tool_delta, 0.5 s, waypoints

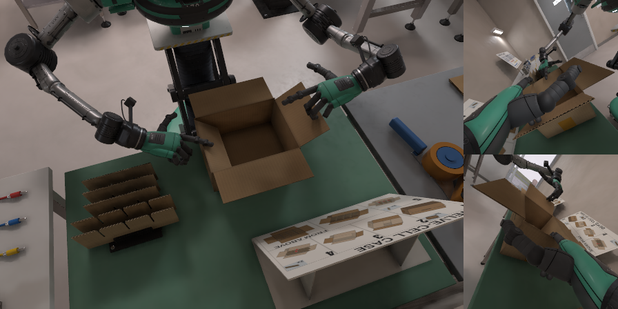R -150 756 459, 32 95 -1, 95 -32 -3, 38, tips 115 41 50, 23 143 97, 5 45 116, -11 46 115, -21 38 54. L 207 649 536, -37 93 -4, 87 36 34, 38, tips 115 -41 51, 27 -143 97, 5 -45 116, -11 -46 114, -17 -40 55. Base. Camera 812, -1 85 52, 100 1 0

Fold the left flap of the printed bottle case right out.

R498497503502500501498t500500500i511496506m500500500r500499500 L492524573520499501499t500500500i500500500m500502500l500500500 B500500500
